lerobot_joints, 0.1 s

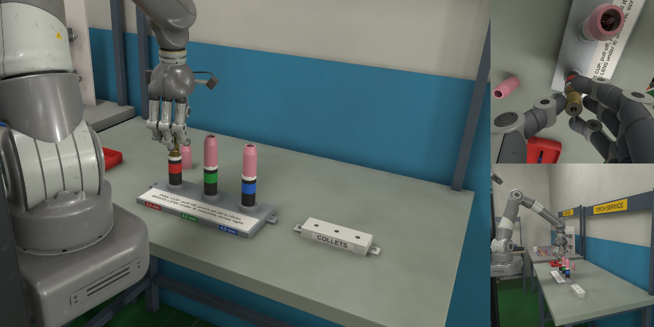R joints -72 21 -53 116 5 62 145, 470 209 149, 0 0 -100, -90 -44 0, 21, tips 0 -20 175, 30 7 173, 0 25 181, -30 7 173. Torso joints 716. Camera -243 -601 570, 70 58 -41, 65 -76 3
{"j1.pos": -72.3, "j2.pos": 21.4, "j3.pos": -52.9, "j4.pos": 115.7, "j5.pos": 4.9, "j6.pos": 61.9, "j7.pos": 145.0, "grip.pos": 14, "thumb_x.pos": 0.0, "thumb_y.pos": -19.6, "thumb_z.pos": 175.2, "index_x.pos": 30.3, "index_y.pos": 7.0, "index_z.pos": 172.8, "middle_x.pos": 0.0, "middle_y.pos": 24.8, "middle_z.pos": 181.3, "ring_x.pos": -30.3, "ring_y.pos": 6.9, "ring_z.pos": 172.8, "t1.pos": 716.4}

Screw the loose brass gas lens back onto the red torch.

{"j1.pos": -70.8, "j2.pos": 20.3, "j3.pos": -50.6, "j4.pos": 116.1, "j5.pos": 3.5, "j6.pos": 61.4, "j7.pos": 137.6, "grip.pos": 20, "thumb_x.pos": 0.0, "thumb_y.pos": -26.1, "thumb_z.pos": 175.2, "index_x.pos": 30.3, "index_y.pos": 18.0, "index_z.pos": 175.8, "middle_x.pos": 0.0, "middle_y.pos": 29.0, "middle_z.pos": 180.0, "ring_x.pos": -30.3, "ring_y.pos": 17.9, "ring_z.pos": 175.8, "t1.pos": 716.4}
